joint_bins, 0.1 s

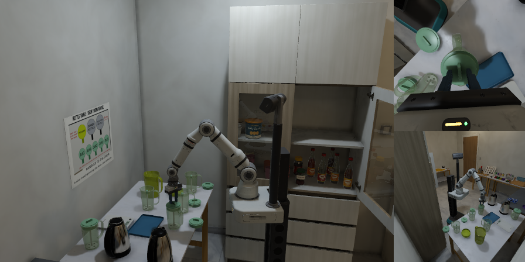R joints 5 37 112 0 31 45, 554 -41 199, 0 0 -100, 77 64 0, 34. Torso joints 600. Base. Camera 434 1971 1255, -2 -96 -27, -100 2 -1

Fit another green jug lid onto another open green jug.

129 120 134 131 130 119 79 128 128 128 128
